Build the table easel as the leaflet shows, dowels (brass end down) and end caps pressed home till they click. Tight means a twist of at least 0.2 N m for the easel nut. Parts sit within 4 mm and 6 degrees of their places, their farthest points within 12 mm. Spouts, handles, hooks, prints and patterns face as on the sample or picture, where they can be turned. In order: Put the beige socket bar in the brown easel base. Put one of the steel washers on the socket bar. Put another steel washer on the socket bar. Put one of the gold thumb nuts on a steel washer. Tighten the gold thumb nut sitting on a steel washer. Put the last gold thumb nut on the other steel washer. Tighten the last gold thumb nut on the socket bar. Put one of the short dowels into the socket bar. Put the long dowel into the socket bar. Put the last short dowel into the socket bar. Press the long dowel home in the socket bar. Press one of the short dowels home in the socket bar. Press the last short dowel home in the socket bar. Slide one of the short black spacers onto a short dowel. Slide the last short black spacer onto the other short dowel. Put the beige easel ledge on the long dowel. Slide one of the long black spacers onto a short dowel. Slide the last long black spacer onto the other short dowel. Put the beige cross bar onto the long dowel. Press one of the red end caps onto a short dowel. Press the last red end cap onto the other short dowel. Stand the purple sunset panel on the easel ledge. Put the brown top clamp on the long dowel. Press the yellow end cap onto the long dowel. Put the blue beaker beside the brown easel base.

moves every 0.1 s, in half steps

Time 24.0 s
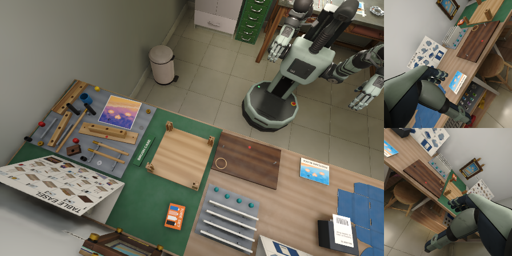C566 R611656417500600500446500416081t513490603i518589604m503590605r489590602e647670477 L686663360500600500554500584080t513510603i518411604m503411605r489410602e730669424

R502500503 L502500503
R502498503e499500498 L502496503e498500497
R501490502e498492497 L501490502e498494497
R501480502e498482497 L501480502e498482497
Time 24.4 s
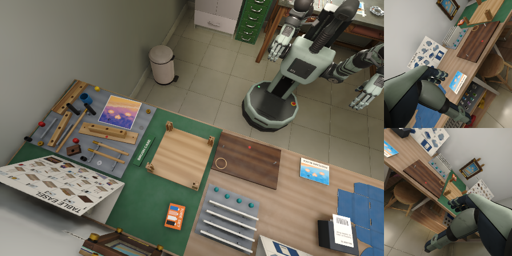C566 R611655417500600500446500416081t513490603i518589604m503590605r489590602e648669477 L686661360500600500554500584080t513510603i518411604m503411605r489410602e730668424

R501470502e499472498 L501470502e499472498
R502460503e496466498 L502460503e496466495
R502452503e483470490 L502452503e492468486
R501446502e473472490 L501446502e484484465
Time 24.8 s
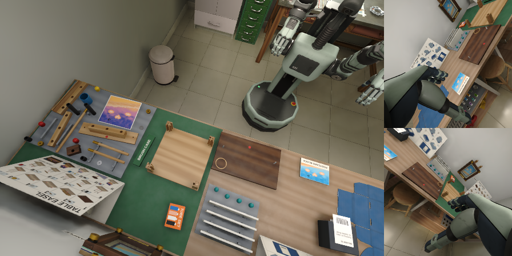C566 R612646417500600500446500416081t513490603i518589604m503590605r489590602e646662477 L686652360499600500554500584080t513510603i518411604m503411605r489410602e730662423

R498448501e481466494 L500448500e487476472
R498450501e493458500 L500452500e496464488
R502452503e500456497 L502454506e502452503
R504450505e500456500 L504452505e498458497
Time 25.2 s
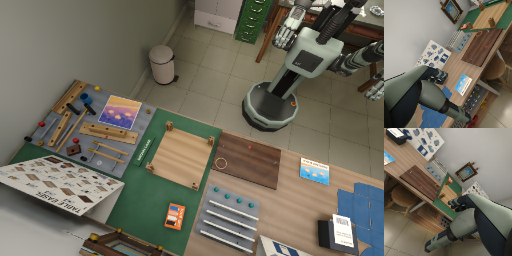C566 R611636417500600500446500416081t513490603i518589604m503590605r489590602e644653476 L686642360499600500554500584080t513510603i518411604m503411605r489410602e728654420

R502452503e499456498 L502452503e499458496
R501454502e500456497 L501456502e500456497
R500454500e500456497 L501454502e501454502
R501452502e502456499 L502454503e500456500
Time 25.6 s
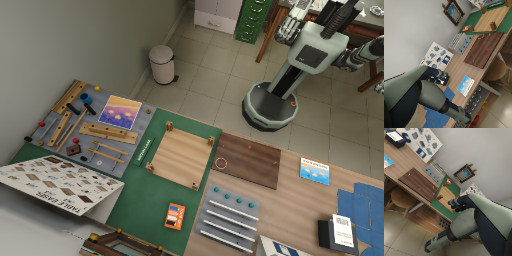C566 R611626417500600500446500416081t513490603i518589604m503590605r489590602e644643476 L685632360499600500554500584080t513510603i518411604m503411605r489410602e728644420

R502452503e502456499 L502454503e500456500
R502450503e500456500 L501452504e497460492
R501452502e499456498 L502454503e498460494
R501456502e500456497 L503456500e502452503
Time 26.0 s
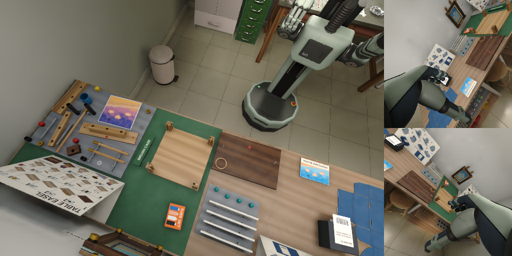C566 R611617417499600500446499416081t513490603i518589604m503590605r489590602e644633476 L685623360499600501554500584080t513510603i518411604m503411605r489410602e728634420

R501456502e502456496 L502454503e502452503
R502450503e500456500 L502450506e497460492
R502452503e500456497 L502454503e498458497
R500452503e500456497 L501456502e500456497
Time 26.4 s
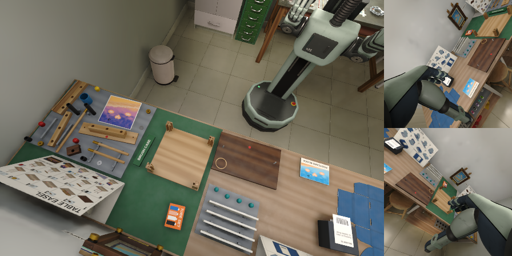C566 R611607417500600500446499416081t513490603i518589604m503590605r489590602e644623476 L686613360500600500554500584080t513510603i518411604m503411605r489410602e728624420

R501454502e500456497 L502454503e502456499
R502456503e505456496 L502458503e503450508
R502464503e521448502 L502464503e512438523
R502474503e524452510 L502474503e512448523
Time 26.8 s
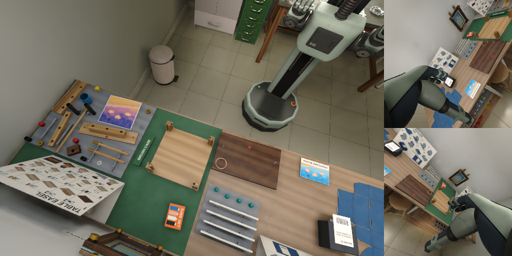C566 R611597417500600500446500416081t513490603i518589604m503590605r489590602e646613476 L685604360500600500554500584080t513510603i518411604m503411605r489410602e729612423

R504484505e512472506 L504484505e504474509
Re502496499
hold
hold
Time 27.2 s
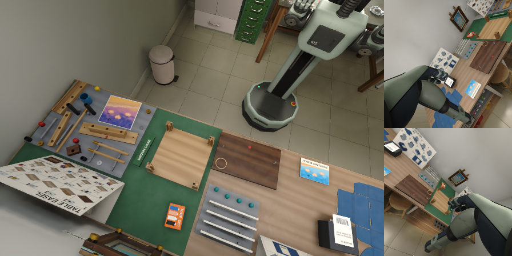C566 R611596417500600500446500416081t513490603i518589604m503590605r489590602e648609477 L685603360500600500554500584080t513510603i518411604m503411605r489410602e730608425

L502498503
hold
hold
B502497501
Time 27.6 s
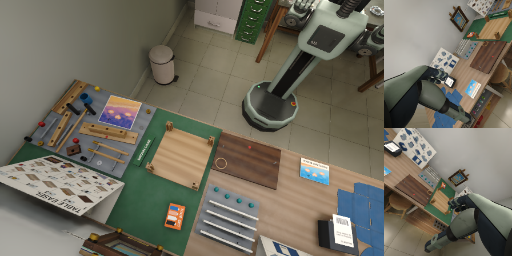C566 R611596417500600500446500416081t513490603i518589604m503590605r489590602e648609477 L686602360500600500554500584080t513510603i518411604m503411605r489410602e730609424

B504493501
B507488502
B509484503
B512479504
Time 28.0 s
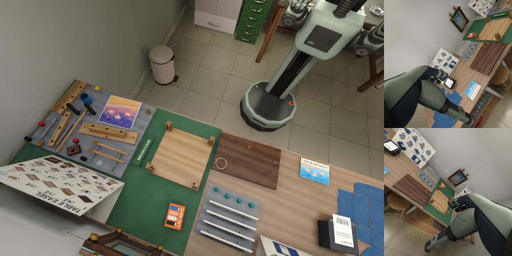C566 R606596416500600500446500416081t513490603i518589604m503590605r489590602e642609477 L681602360499600500553500585080t513510603i518411604m503411605r489410602e725609425

B514475504
B517471505
B519467506
B521463507
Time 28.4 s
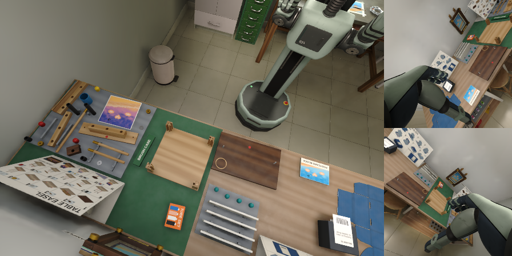C566 R593596415500600500448500415081t513490603i518589604m503590605r489590602e629609477 L668602360499600500552500585080t513510603i518411604m503411605r489410602e713609425

B523459507
B526455507
B528452508
B529450509
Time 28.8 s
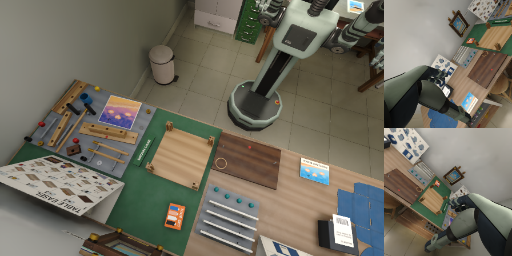C566 R572596414500600500450500414081t513490603i518589604m503590605r489590602e608609476 L649602360500600500550500587080t513510603i518411604m503411605r489410602e693609426

B530447510
B532444510
B534442510
B535440510
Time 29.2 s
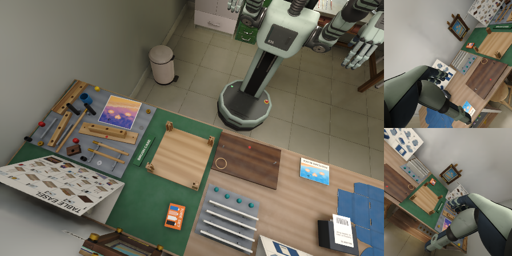C566 R551596411500600500452500412081t513490603i518589604m503590605r489590602e582609474 L629602360499600500548500588080t513510603i518411604m503411605r489410602e668609427

B536438511
B537436511
B538435512
B538435512
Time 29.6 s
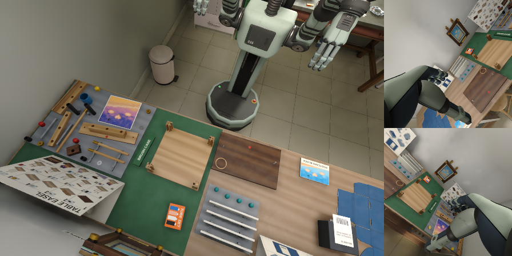C566 R518596406500600500455500411081t513490603i518589604m503590605r489590602e552609471 L598602358500600500544500590080t513510603i518411604m503411605r489410602e639609427

B538435512
B538434511
B538434511
B538434512
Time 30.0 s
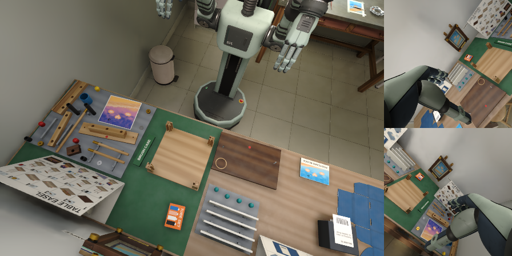C566 R489596401500600500458500409081t513490603i518589604m503590605r489590602e520609467 L571602356500600500541500591080t513510603i518411604m503411605r489410602e610609426

B538434512
B538436511
B536438511
B536438511
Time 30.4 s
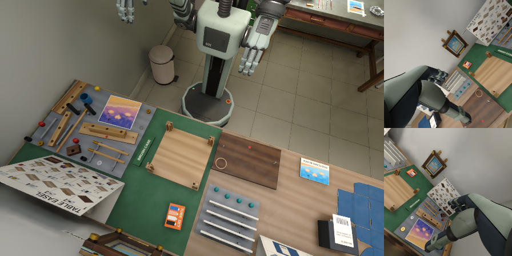C566 R464596396500600500461500408081t513490603i518589604m503590605r489590602e490609461 L547602352500600500539500592080t513510603i518411604m503411605r489410602e581609423

B534440511
B534442510
B532445510
B531447509
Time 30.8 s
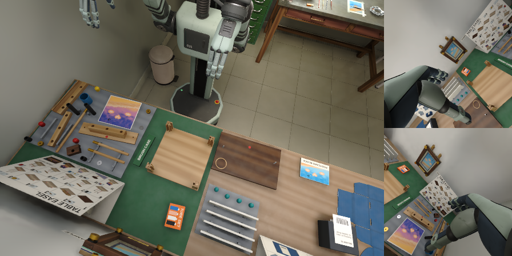C566 R436596389500600500464500407081t513490603i518589604m503590605r489590602e463609456 L520602348500600500535500594080t513510603i518411604m503411605r489410602e554609421

B528450509
B527454508
B525457508
B523461507
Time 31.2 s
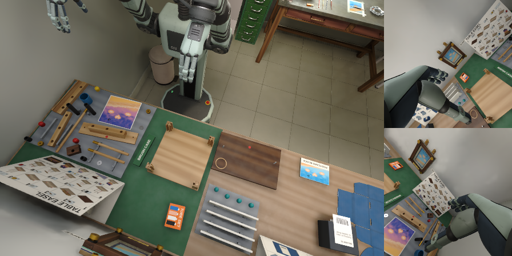C566 R416596383500600500466500406081t513490603i518589604m503590605r489590602e441609451 L502602345500600500533500594080t513510603i518411604m503411605r489410602e533609418

B520464506
B518468505
B516472505
B514477504
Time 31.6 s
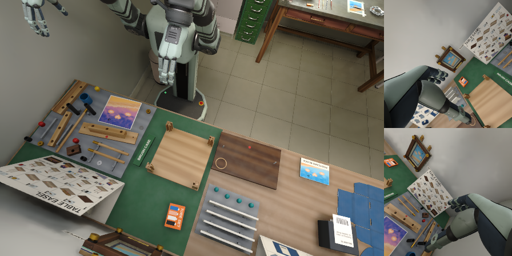C566 R403596379500600500468500405081t513490603i518589604m503590605r489590602e425609447 L489602342500600500532500595080t513510603i518411604m503411605r489410602e519609416

B511481504
B508485503
B506489502
B504493501
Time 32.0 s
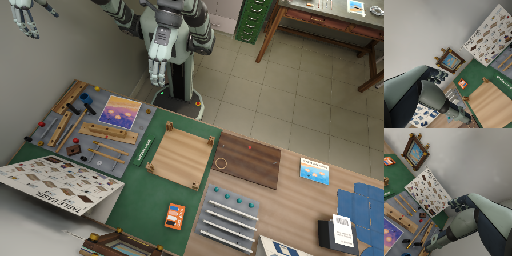C566 R398596377500600500469500405081t513490603i518589604m503590605r489590602e418609445 L484602341500600500531500595080t513510603i518411604m503411605r489410602e512608414

hold
hold
hold
R498514507 L505514507
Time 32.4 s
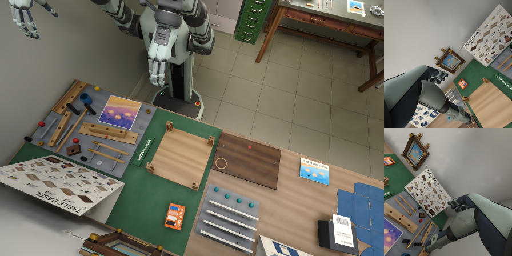C566 R398596377500600500469500405081t513490603i518589604m503590605r489590602e417609445 L484602341499600500531500595080t513510603i518411604m503411605r489410602e511609414

R485532512 L500530511
R473554523e513470557 L501554519499500503500
R463574532e487472567 L504576526
R461588532 L503590529500500500500e559478546
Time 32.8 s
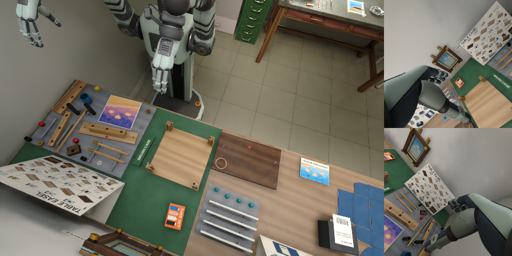C566 R391609381500600500469500405081t513490603i518589604m503590605r489590602e419603457 L485616344499600500531501595080t513510603i518411604m503411605r489410602e518602427

R461592532 L499598526502500499500e566492511
R460594529e408502568 L499600526e579504487
R457596527e397518555 L502602527e586512478
R458594531e396532547 L505602528e584522467
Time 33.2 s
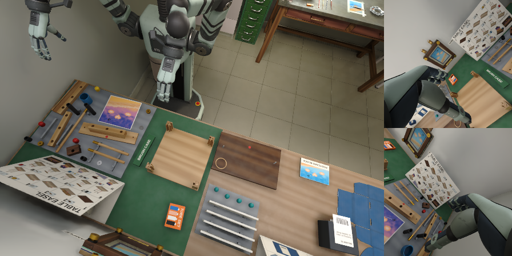C566 R384626386500600500469500405081t513490603i518589604m503590605r489590602e401603472 L485634349500600500531500595080t513510603i518411604m503411605r489410602e534601427

R459592533e401540543 L505602530e577530455
R461592532e411546537 L506600532e568538448
R460594530e421550533 L505598530e557544443
R458594529e428554530 L505596528502500499500e542540454
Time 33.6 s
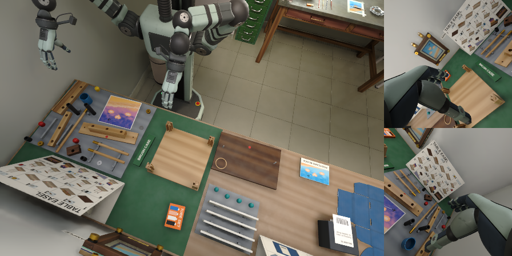C566 R373648393500600500468500405081t513490603i518589604m503590605r489590602e381612481 L486658356500600499531501595080t513510603i518411604m503411605r489410602e550609417

R458592529e434556530 L503590525
R460590530e435564525 L502570523
R464584529500498500500e441568519 L502544516
R471566524e458554514 L501520508
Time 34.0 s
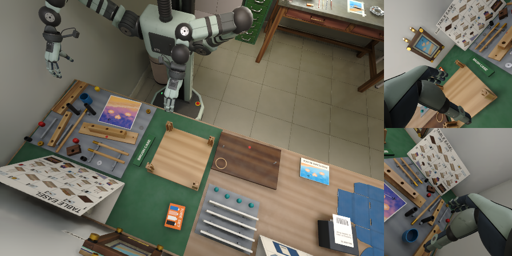C566 R365667399500600500469500405081t513490603i518589604m503590605r489590602e367625487 L486671360500600500531500595080t513510603i518411604m503411605r489410602e554614413

R481544516e476534509 L501508504
R493518509
hold
hold
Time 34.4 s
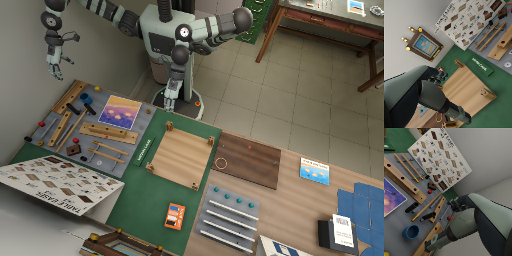C566 R363671400500600500469500405081t513490603i518589604m503590605r489590602e364630489 L486671360500600500531500595080t513510603i518411604m503411605r489410602e555614413

R503498501
L503498501
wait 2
R503496503
hold
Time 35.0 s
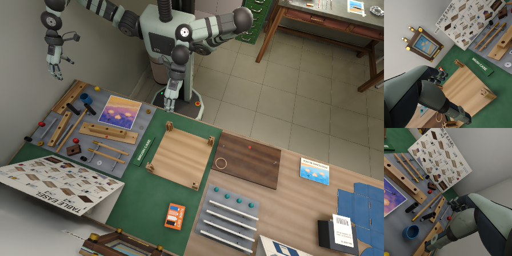C566 R363671400500600500469500405081t513490603i518589604m503590605r489590602e364630489 L486671360500600500531500595080t513510603i518411604m503411605r489410602e555614413

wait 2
E499507
E494530
E487562
E481592
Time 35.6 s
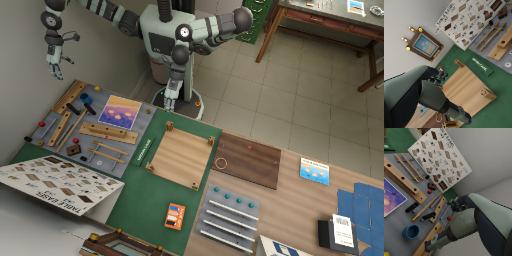C566 R363671400500600500469500405081t513490603i518589604m503590605r489590602e364630489 L486671360500600500531500595080t513510603i518411604m503411605r489410602e555614413

E478607
E479602
E484576
hold
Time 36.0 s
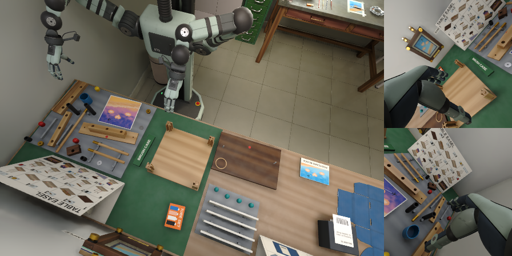C566 R363671400500600500469500405081t513490603i518589604m503590605r489590602e364630489 L486671360500600500531500595080t513510603i518411604m503411605r489410602e555614413

hold
hold
hold
hold
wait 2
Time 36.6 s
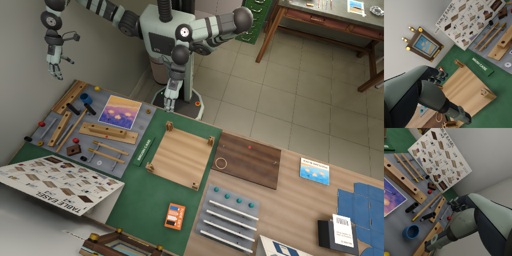C566 R363671400500600500469500405081t513490603i518589604m503590605r489590602e364630489 L486671360500600500531500595080t513510603i518411604m503411605r489410602e555614413

R510510493498500501500t500503501i500497501m500497500r500497500e495506487 L501500502504496503500t500497501i500503501m500503500r500504500
R520522478496500502500t500507501i500493501m500493500r500493500e489514476 L500502500510492506500t500494501i500507501m500507500r500507500
R532540458495498503500t500510501i500490501m500490500r500490500 L497504499519488510500t500490501i500510501m500510500r500510500
R542552443492496502500t500511500i500489500m500489500r500489500 L496506497524484512500t500489500i500511500m500511500r500510500
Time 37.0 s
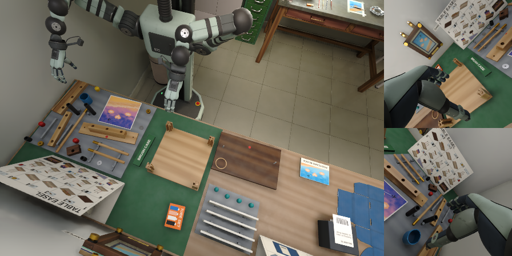C566 R366676396499600498470497405074t513496605i518582606m503583605r490583602e363632485 L486672360496600507527494596075t513505605i518418606m503417605r490417602e554615411

R551562434490496503500t500511500i500490500m500489500r500489500 L495506498528482514500t500489500i500510500m500511500r500511500
R554564432488496502500t500505500i500498500m500497500r500494500 L496508500531480515500t500489500i500510500m500511500r500511500
R554566431488496502500t501517500i500491500m500494500r500494500 L496506500531480515500t500489500i500511500m500512500r500512500
R554564431488496502500t500502500i500499500m500499500r500499500 L496508500531480515500t500488500i500511500m500512500r500511500
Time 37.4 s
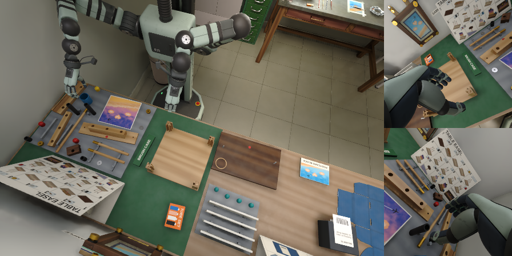C566 R376688383498600491472491404057t513505605i518575606m503575605r490574602e364631473 L484673360485596525516478596052t513493605i518429606m503428605r490428602e553617408

R554566431488496504500t500502500i500496500m500495500r500497500 L496508500529480516500t500489500i500511500m500512500r500512500
R554566431488496504500t500513498i500492499m500494499r500498500 L496508500529482516500t500490500i500508500m500510500r500510500
R552566431488496502500t500499500i500498500m500497500 L496508500530482513500t500492500i500506500m500505500r500505500
R550564432488496502500 L496508500530480513500t500497500i500504500m500504500r500504500
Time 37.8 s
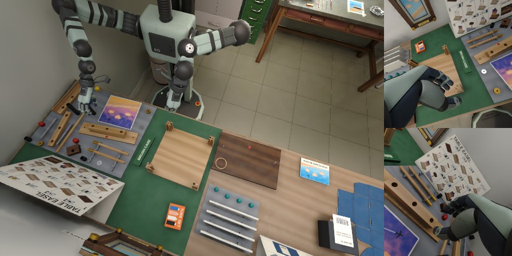C566 R388704365495598483476482405038t513517604i518566605m503569605r490571602e369633455 L482675360468584543505456590025t513480605i518442606m503443605r490442602e553620403

R547562436489496501500 L496508500531480515500t500500499i500502500m500501500r500502500
R546556441490496503500i500502500 L496510500531480515500t501492498i500506499m500504499
R535542456492496502500 L496510502529480516500t500499500i500501500m500501500
R522526473494498501500 L495508503529480516500t500496499i500503499m500502499
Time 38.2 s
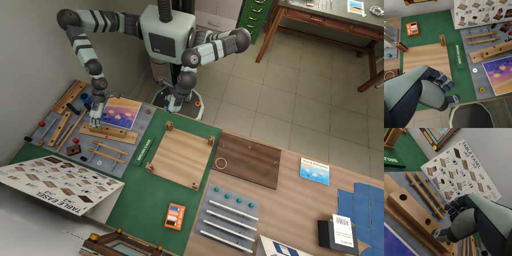C566 R397716352495597476479476405048t513509605i518569606m503570605r490570602e375639440 L480677360452569555498437578016t513475604i518446605m504445605r490444602e554625399

R509510491 L493508504530482513500t499502501i500498500m500499500
L493510504530480513500
R499498503 L493510504531480515500
L495510503529480516500
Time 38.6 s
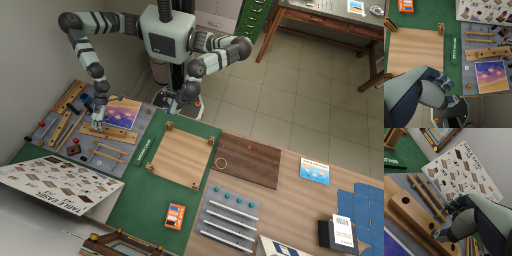C566 R398717351495597475479474406048t513509605i518570605m503570605r490570602e376640439 L478678360439553559496423564019t513476604i518445605m504445605r490444602e557632396

L495510503528482514500
L495510503527482513500
L496506505522486511500
L497504504513492507500
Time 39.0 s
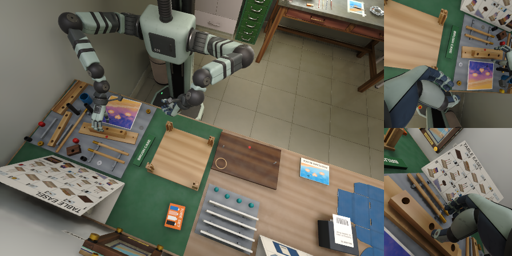C566 R398717351495597475479474406048t513509605i518570605m503570605r490570602e376640439 L477680361426532559497411545019t512477605i518445605m504445605r490444602e561639393

L497500504506496503500
hold
hold
L501500502
R501500502
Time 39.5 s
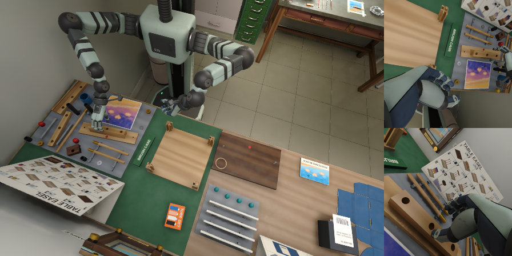C566 R398717351495597475479474406048t513509605i518570605m503570605r490570602e376640439 L476680361424529559498409542019t512477605i518445605m503445605r490444602e562640393

R501508502
R500520500
R501534497
R501542497500498500500
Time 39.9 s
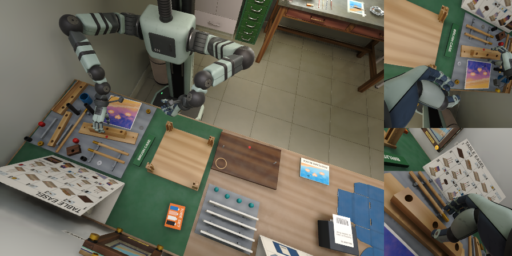C566 R398720350495597475479474406048t513509605i518570605m503570605r490570602e376642437 L476680361424529559498409542019t512477605i518445605m503445605r490444602e562640393

R502542499
R500532500
R500520500
R500512500 L500498504
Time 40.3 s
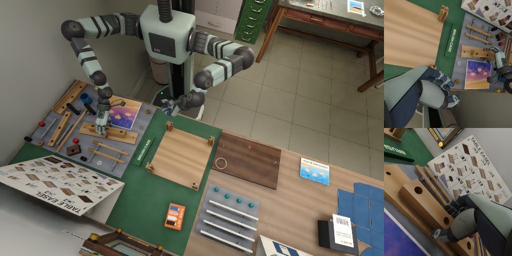C566 R399729349495597475480474405048t513509605i518570605m503570605r490570602e376647434 L476680361424529559498409542019t512477605i518445605m503445605r490444602e562640393

hold
R499500503
Rt500501500i500499500m500498500r500498500
Rt500504500i500495500m500495500r500495500
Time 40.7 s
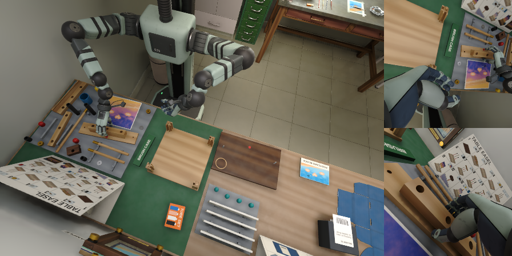C566 R399729349495597475480474405048t513509605i518570605m503569605r490570602e376647434 L476680361424529559498409542019t512477605i518445605m503445605r490444602e562640393

hold
Rt500505500i500495500m500495500r500495500
Rt500504500i500495500m500495500r500495500
Rt500504500i500495500m500495500r500495500
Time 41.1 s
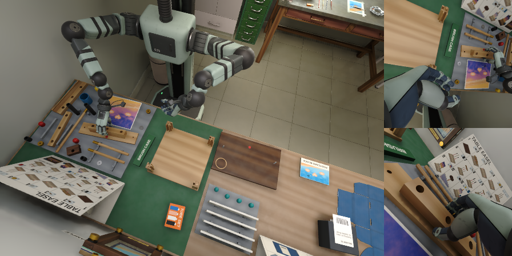C566 R399729349495597475480474405037t513514605i518564606m503563605r490564602e376647434 L476680361424529559498409542019t512477605i518445605m503445605r490444602e562640393

Rt500504500i500494500m500495500r500495500
Rt500505500i500494500m500495500r500495500
Rt500505500i500494500m500495500r500495500
Rt500505499i500497499m500499499r500494500
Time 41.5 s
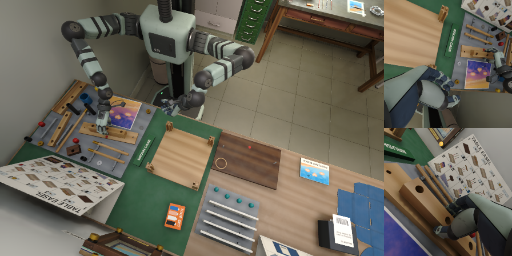C566 R399729349495597475480474406029t513517605i518558606m503558606r490558602e376647434 L476680361424529559498409542019t512477605i518445605m503445605r490444602e562640393

Rt501516496i500492497m500497498r500498499
Rt502526491i499487495m500494497r500496499
Rt502529490i499485496m500493498r500495499
R501496502t502529490i499484495m500492498r500496499
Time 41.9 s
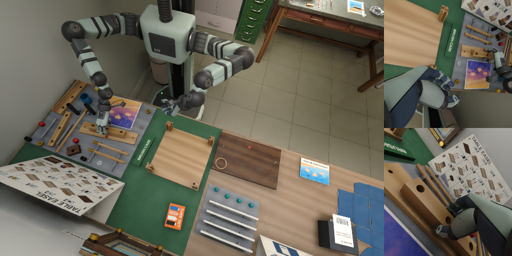C566 R399730349495597475480474405027t513519604i517558605m503558605r489558603e376647434 L476680361424529559498409542019t512477605i518445605m503445605r490444602e562640393

R501492502t502528490r501495499
R501480502
R501468502
R501460502
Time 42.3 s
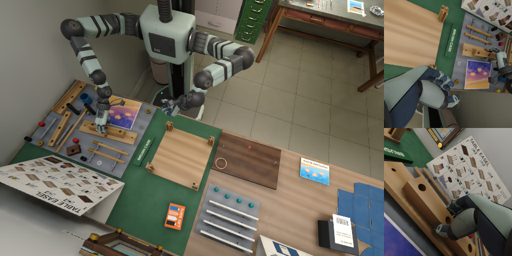C566 R399726349495597475480475405026t514519604i517558605m503558605r490557602e376645435 L476680361424529559498409542019t512477605i518445605m503445605r490444602e562640393

R499458503
R501462502
R501476502
R501486502
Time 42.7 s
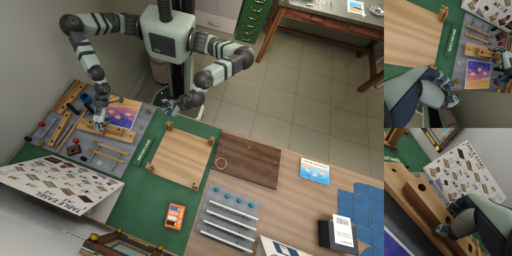C566 R399720349495597475480474405026t514519604i517558605m503558605r490557602e377641437 L476680361424529559498409542019t512477605i518445605m503445605r490444602e562640393

R499494503e496508500
Rt500528490e495510498
hold
hold
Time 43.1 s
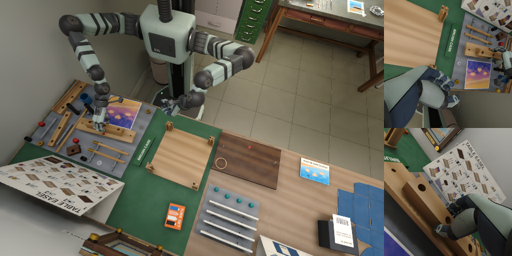C566 R399720349495597475480475405026t514519604i517558605m503558605r490557602e376642437 L476680361424529559498409542019t512477605i518445605m503445605r490444602e562640393

R501486502
R501472502
R499450503
R500432504
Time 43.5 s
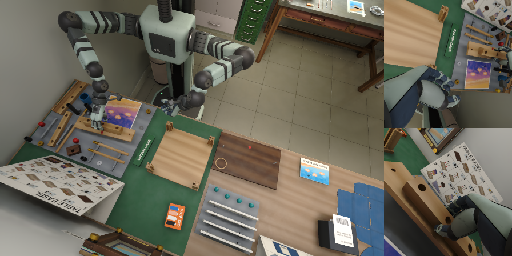C566 R398713349495597475480474406026t514519604i517558605m503558605r490557602e376639439 L476680361424529559498409542019t512477605i518445605m504445605r490444602e562640393

R500418504
R500414504t499527490
R499416503
R501424502
